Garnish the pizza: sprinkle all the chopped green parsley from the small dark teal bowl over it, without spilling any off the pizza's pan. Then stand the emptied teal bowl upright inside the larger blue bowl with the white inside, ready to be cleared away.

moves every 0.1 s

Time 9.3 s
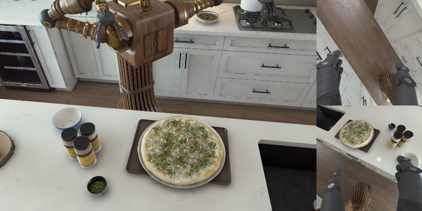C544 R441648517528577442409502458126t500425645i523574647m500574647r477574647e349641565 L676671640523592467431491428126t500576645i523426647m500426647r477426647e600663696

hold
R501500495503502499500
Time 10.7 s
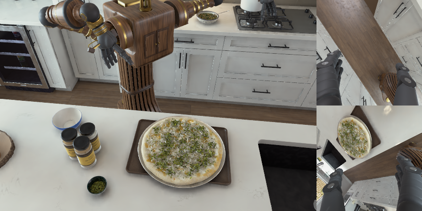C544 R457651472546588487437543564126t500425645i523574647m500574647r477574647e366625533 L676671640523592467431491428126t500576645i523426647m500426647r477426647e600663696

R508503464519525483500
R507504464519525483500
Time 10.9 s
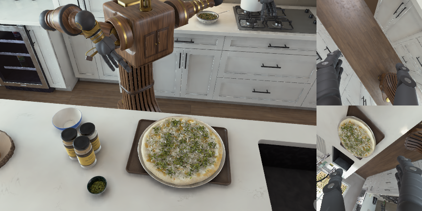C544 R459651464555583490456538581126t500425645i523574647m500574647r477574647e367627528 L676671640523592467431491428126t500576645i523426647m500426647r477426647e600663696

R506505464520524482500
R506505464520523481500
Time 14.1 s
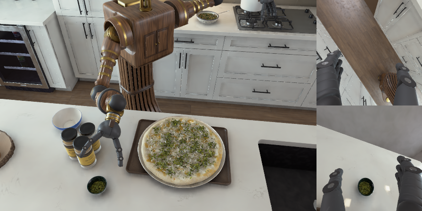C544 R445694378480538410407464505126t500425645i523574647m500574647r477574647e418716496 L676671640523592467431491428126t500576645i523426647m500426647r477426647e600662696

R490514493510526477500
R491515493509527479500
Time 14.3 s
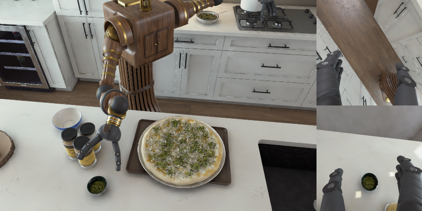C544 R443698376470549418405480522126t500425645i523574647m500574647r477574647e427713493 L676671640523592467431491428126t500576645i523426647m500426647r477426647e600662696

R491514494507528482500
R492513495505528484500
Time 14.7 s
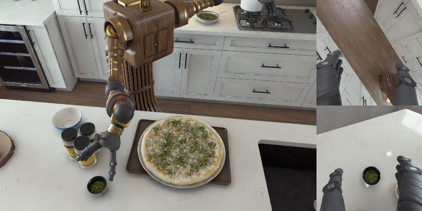C544 R439704375454563437418497557126t500425645i523574647m500574647r477574647e441702487 L676671639523592467431491428126t500576645i523426647m500426647r477426647e600662696

R495507500500515495500
R496504500500510498500
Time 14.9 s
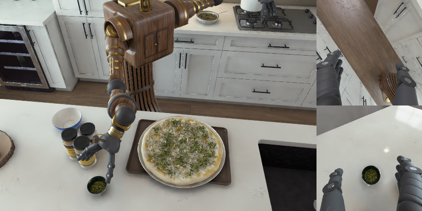C544 R438705375450564442424500565126t500425645i523574647m500574647r477574647e444698486 L676671640523592467431491428126t500576645i523426647m500426647r477426647e600662696

R498502500500505499500
hold
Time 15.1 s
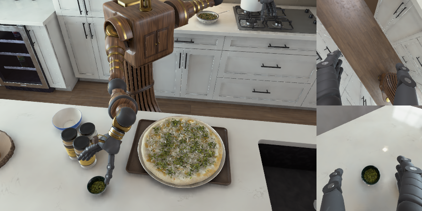C544 R438706375448565444426500568126t500425645i523574647m500574647r477574647e445697486 L676671640523592467431491428126t500576645i523426647m500426647r477426647e600662696

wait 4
R499499500
hold
R499499500
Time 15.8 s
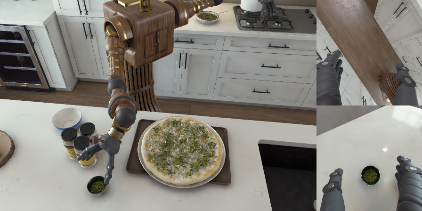C544 R438706375448565444426500567126t500425645i523574647m500574647r477574647e445696486 L676671640523592467431491428126t500576645i523426647m500426647r477426647e600662696

hold
hold
R498510498t500505500i500495500m500495500r500495500
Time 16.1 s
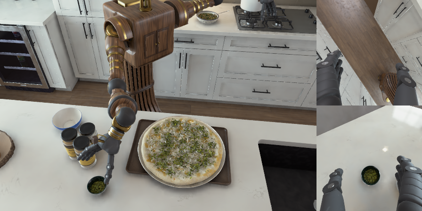C544 R438706375449565444426500567126t500425645i523574647m500574647r477574647e445696486 L676671640523592467431491428126t500576645i523426647m500426647r477426647e600662696

R496521497501500499500t500512500i500488500m500488500r500488500
R495529496502500498500t500511500i500489500m500489500r500489500
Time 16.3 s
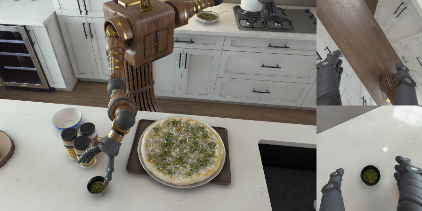C544 R437710374449565444426500567120t500430646i523568647m500568647r477568647e445697486 L676671640523592467431491428126t500576645i523426647m500426647r477426647e600662696

R495532495503500497500t500509499i500491499m500491499r500491499
R496532495503500497500t500505502i500498501m500498501r500498501
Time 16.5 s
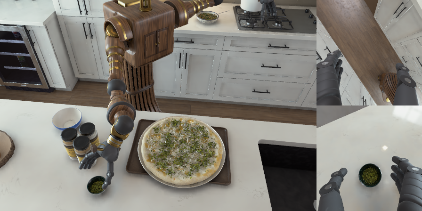C544 R436716373450567445426500568109t500435646i523562647m500562647r477562647e444697486 L676671640523592467431491428126t500576645i523426647m500426647r477426647e600662696

R497529496502500497500t500497500i500498500m500498500r500498500
R498526498502499498500t500500499
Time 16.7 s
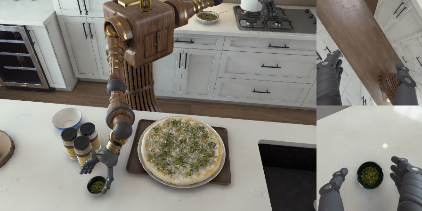C544 R435724372451570447426500568106t500437646i523560647m500560647r477560647e444697486 L676671640523592467431491428126t500576645i523426647m500426647r477426647e600662696

R498522498t500502498
R498517499t500505500i500499500m500499500r500499500
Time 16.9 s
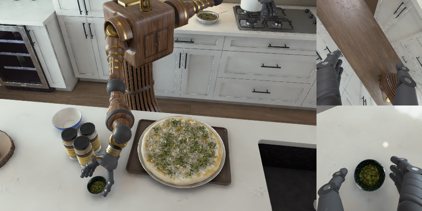C544 R435730372452570447426500567104t500437645i523559647m500559647r477559647e444697486 L676671640523592467431491428126t500576645i523426647m500426647r477426647e600662696

R499511499t500518502i500491501m500491501r500491501
R500505500t500505501i500498500m500498500r500498500
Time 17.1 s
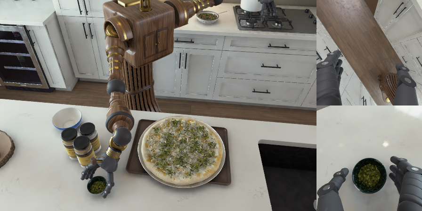C544 R434732371452570447426500567097t500442646i523557647m500557647r477557647e444697486 L676671640523592467431491428126t500576645i523426647m500426647r477426647e600662696

Rt500498499i500502499m500502499r500502499
Ri500505499m500505499r500505499
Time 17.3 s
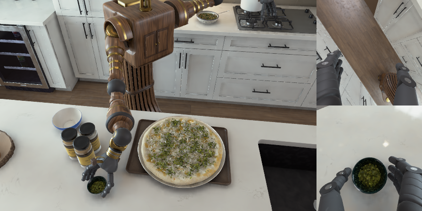C544 R434733371452570447426500567093t500445646i523556647m500556647r477556647e444698486 L676671640523592467431491428126t500576645i523426647m500426647r477426647e600662696

R499500500
Rt500503499i500496500m500496500r500496500
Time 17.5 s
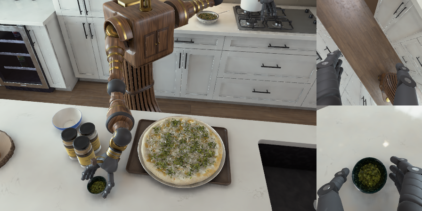C544 R434733371452570447426500567100t500441645i523558647m500558647r477558647e444698486 L676671640523592467431491428126t500576645i523426647m500426647r477426647e600662696

Rt500513500i500488500m500488500r500488500
Rt500513500i500488500m500488500r500488500
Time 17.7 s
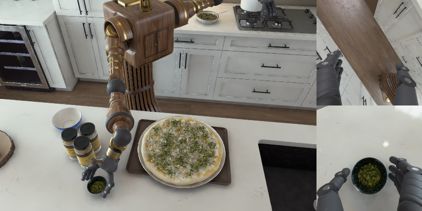C544 R434733371452570447426500567091t500445645i523554647m500554647r477554647e444698486 L676671640523592467431491428126t500576645i523426647m500426647r477426647e600662696

Rt500509500i500488500m500488500r500488500
Ri500488500m500488500r500488500
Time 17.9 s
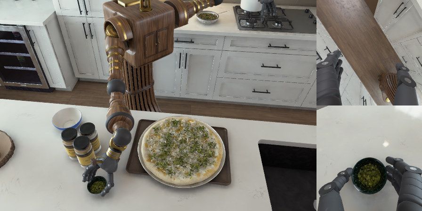C544 R434733371452570447426500567076t500452645i523546647m500546647r477546647e444698486 L676671640523592467431491428126t500576645i523426647m500426647r477426647e600662696

Rt500501500i500495500m500495500r500495500
Rt500492500i500495500m500501500r500495500
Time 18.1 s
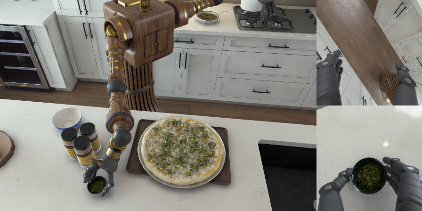C544 R434733371452570447426500567074t500451645i523540647m500543647r477540647e444698486 L676671640523592467431491428126t500576645i523426647m500426647r477426647e600662696

Rt500499500i500499500m500499500r500499500
Rt500507500i500497500m500495500r500497500
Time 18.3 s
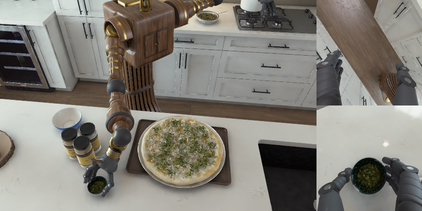C544 R434733371452570447426500567078t500449645i523539647m500544647r477539647e444698486 L676671640523592467431491428126t500576645i523426647m500426647r477426647e600662696

Rt500517499i500493499m500490499r500492499
Rt500516499i500492499m500490499
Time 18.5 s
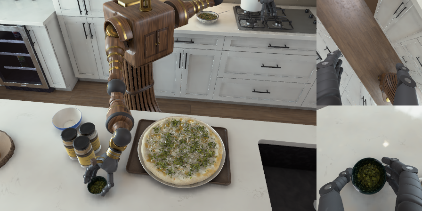C544 R434733371452570447426500567073t500452645i523537646m500543647r477538647e444698486 L676671640523592467431491428126t500576645i523426647m500426647r477426647e600662696

Rt500515499i500493499m500488499r500490499
Ri500495500m500487499r500489499
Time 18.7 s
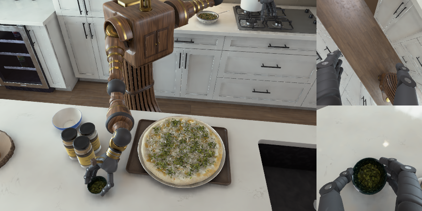C544 R434733371452570447426500567072t500453645i523532646m500543647r477538647e444698486 L676671640523592467431491428126t500576645i523426647m500426647r477426647e600662696

hold
hold
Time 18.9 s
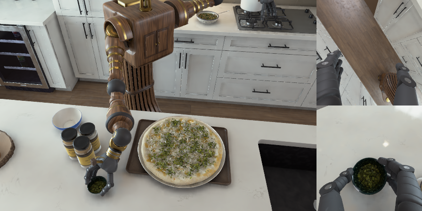C544 R434733371452570447426500567071t500453645i523529646m500543647r477538647e444698486 L676671640523592467431491428126t500576645i523426647m500426647r477426647e600662696

R500498500 L500498500e501501499
R500494500 L500495500e501498499
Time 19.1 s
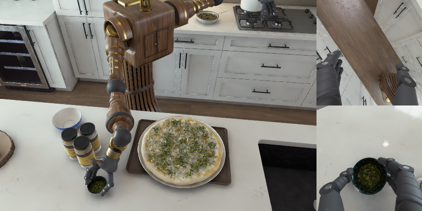C544 R434732371452570447426500567071t500453645i523529646m500543647r477538647e444697486 L676670639523592467431491428126t500576645i523426647m500426647r477426647e600663696

R500489500e501489499 L500491501e500492500
R500485501e501485500 L499485501e500486500
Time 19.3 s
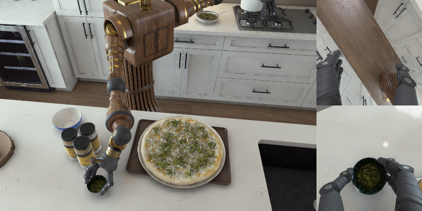C544 R434730371452570447426500567071t500453645i523529646m500543647r477538647e444695486 L676668640522592467431491428126t500576645i523426647m500426647r477426647e600661696

R500481501e500481500 L499480501e500481500
R499477501e500478500 L500477500e498473503
